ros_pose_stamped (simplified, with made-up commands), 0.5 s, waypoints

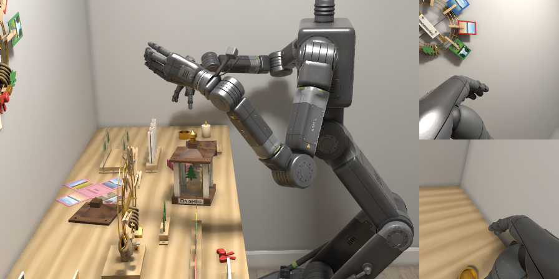R 553 -382 154, 23 14 -96, 71 -70 7, 96, tips 15 -12 123, 23 106 124, 6 106 125, -10 40 66, -21 39 60. L 416 352 493, 51 -84 18, -76 -54 -36, 96, tips 15 12 123, 21 -106 124, 4 -106 125, -13 -107 122, -28 -104 102. Base. Camera 44 1840 752, 17 -93 -32, -99 -17 -2
right_pose: {position: {x: 0.5531, y: -0.3822, z: 0.1543}, orientation: {x: -0.911, y: -0.389, z: -0.134, w: 0.020}}
right_gripper: {position: 0.0960}
right_thumb: {thumb_x: 0.0151, thumb_y: -0.0123, thumb_z: 0.1230}
right_index: {index_x: 0.0232, index_y: 0.1056, index_z: 0.1243}
right_middle: {middle_x: 0.0061, middle_y: 0.1063, middle_z: 0.1253}
right_ring: {ring_x: -0.0100, ring_y: 0.0398, ring_z: 0.0664}
right_little: {little_x: -0.0211, little_y: 0.0391, little_z: 0.0597}
left_pose: {position: {x: 0.4159, y: 0.3523, z: 0.4929}, orientation: {x: 0.491, y: -0.413, z: 0.726, w: 0.247}}
left_gripper: {position: 0.0960}
left_thumb: {thumb_x: 0.0150, thumb_y: 0.0120, thumb_z: 0.1231}
left_index: {index_x: 0.0211, index_y: -0.1056, index_z: 0.1242}
left_middle: {middle_x: 0.0040, middle_y: -0.1062, middle_z: 0.1253}
left_ring: {ring_x: -0.0126, ring_y: -0.1069, ring_z: 0.1215}
left_little: {little_x: -0.0281, little_y: -0.1044, little_z: 0.1022}
base: {forward: 0.0000, left: 0.0000, turn_left: 0.000}

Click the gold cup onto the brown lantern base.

right_pose: {position: {x: 0.5429, y: -0.3858, z: 0.1442}, orientation: {x: -0.931, y: -0.342, z: -0.120, w: 0.046}}
right_thumb: {thumb_x: 0.0149, thumb_y: -0.0120, thumb_z: 0.1231}
right_index: {index_x: 0.0226, index_y: 0.1056, index_z: 0.1243}
right_middle: {middle_x: 0.0055, middle_y: 0.1063, middle_z: 0.1253}
right_ring: {ring_x: -0.0101, ring_y: 0.0400, ring_z: 0.0665}
right_little: {little_x: -0.0217, little_y: 0.0388, little_z: 0.0606}
left_pose: {position: {x: 0.4160, y: 0.3526, z: 0.4925}, orientation: {x: 0.491, y: -0.413, z: 0.726, w: 0.247}}
